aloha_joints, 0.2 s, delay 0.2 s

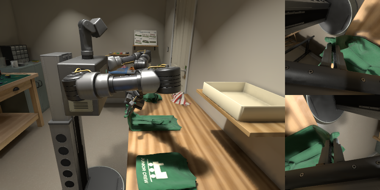R joints 98 14 -96 131 -59 16 127, 278 -25 122, -37 22 -90, -92 6 39, 7. L joints 100 31 -99 142 -61 17 125, 279 131 122, -35 -22 -91, 91 15 -38, 7. Torso joints 678. Base. Camera 308 -908 566, 6 94 -34, 100 -5 2
[1.751, 0.543, -1.725, 2.472, -1.063, 0.300, 2.175, 0.06, 1.716, 0.236, -1.682, 2.292, -1.026, 0.274, 2.223, 0.07, 0.678, 0.000, 0.000, 0.000]

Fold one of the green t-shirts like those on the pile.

[1.667, 0.532, -1.759, 2.465, -1.066, 0.231, 2.090, 0.04, 1.642, 0.226, -1.723, 2.290, -1.022, 0.210, 2.176, 0.07, 0.679, 0.000, 0.000, 0.000]
